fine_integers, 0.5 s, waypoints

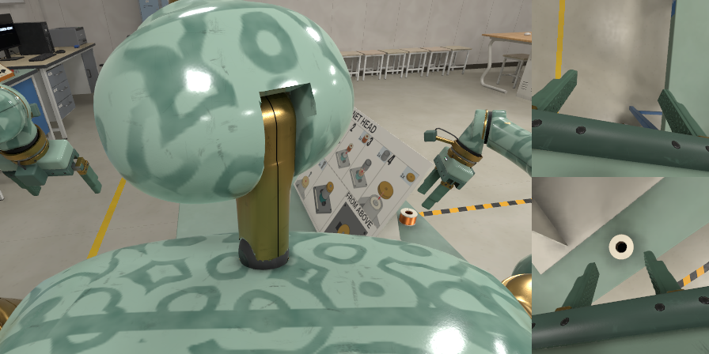R 646 -401 85, 11 42 -90, 97 -25 0, 62. L 507 397 212, 47 2 -88, 4 -100 0, 110. Base. Camera -70 -4 540, 88 0 -48, -1 -100 -2
64573,-40063,8522,-22370,-17278,-5056,6201,50651,39684,21246,-30341,-583,-7642,11000,0,0,0

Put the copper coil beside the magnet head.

65286,-37533,2423,-22357,-17277,-5048,6201,50664,39663,21238,-30344,-583,-7638,11000,-1,1,0
